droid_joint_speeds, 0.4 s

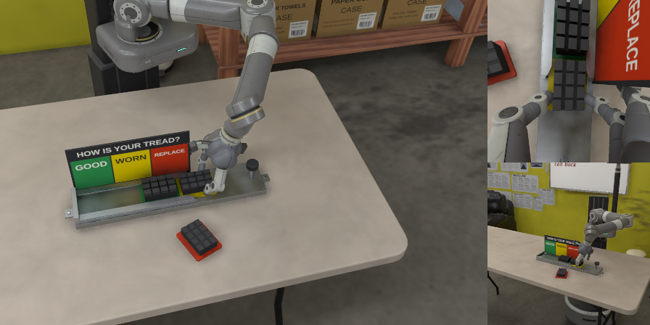R joints -45 84 -86 91 33 99 123, 603 -92 52, -21 -29 -93, -94 33 11, 54, tips 0 -40 176, 30 95 176, 0 37 178, -30 95 176. Torso joints 808. Base. Camera 1528 -683 1301, -54 42 -73, 57 82 5

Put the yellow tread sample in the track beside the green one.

[0.00, 0.00, 0.00, 0.00, 0.00, 0.00, 0.00, 0.59, 0.000, -0.008, 0.000, 0.000, 0.023, -0.010, 0.000, 0.010, 0.001, 0.000, 0.020, -0.010, 0.000, 0.000, 0.000, 0.000]
